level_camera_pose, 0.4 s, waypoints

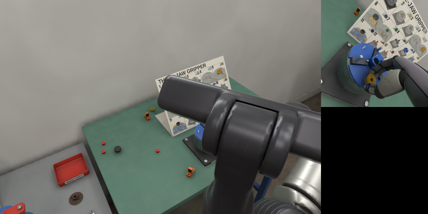R 210 756 690, 0 100 -1, -26 1 97, 18, tips 12 25 104, 20 55 105, 5 56 105, -9 36 47. Base. Camera 1721, -3 64 77, 100 5 0
R552689422500600499474501597018t500500500i500500500m500500500r500500500 B500500500

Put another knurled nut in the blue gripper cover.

R553689422500600499563501578003t502514496i499490498m500488496
